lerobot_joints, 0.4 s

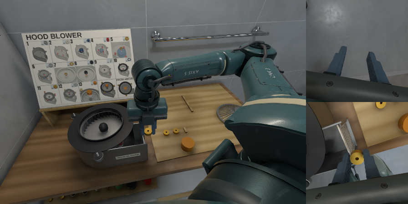R joints 92 64 -92 133 -89 89 -78, 332 -228 944, 0 0 -100, -56 -83 0, 25. L joints -11 30 -88 28 -66 17 -152, -144 375 396, -42 -10 -90, -75 59 29, 41. Torso joints 376. Base. Head -40 40. Camera 95 -54 1314, 59 -49 -64, -64 -77 0
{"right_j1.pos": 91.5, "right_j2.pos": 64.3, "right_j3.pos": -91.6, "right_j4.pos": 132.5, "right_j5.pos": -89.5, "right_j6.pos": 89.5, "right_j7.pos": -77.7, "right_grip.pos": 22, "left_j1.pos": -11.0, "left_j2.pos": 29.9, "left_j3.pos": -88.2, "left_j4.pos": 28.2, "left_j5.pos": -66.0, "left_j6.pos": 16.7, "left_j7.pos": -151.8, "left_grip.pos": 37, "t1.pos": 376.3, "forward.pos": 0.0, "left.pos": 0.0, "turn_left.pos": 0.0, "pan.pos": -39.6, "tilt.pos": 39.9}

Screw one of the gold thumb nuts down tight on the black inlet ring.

{"right_j1.pos": 94.7, "right_j2.pos": 44.2, "right_j3.pos": -90.2, "right_j4.pos": 123.4, "right_j5.pos": -85.6, "right_j6.pos": 90.4, "right_j7.pos": -78.4, "right_grip.pos": 13, "left_j1.pos": -10.9, "left_j2.pos": 30.3, "left_j3.pos": -88.8, "left_j4.pos": 29.0, "left_j5.pos": -66.4, "left_j6.pos": 16.3, "left_j7.pos": -150.8, "left_grip.pos": 37, "t1.pos": 375.4, "forward.pos": -0.2, "left.pos": 0.1, "turn_left.pos": 0.0, "pan.pos": -39.5, "tilt.pos": 39.9}
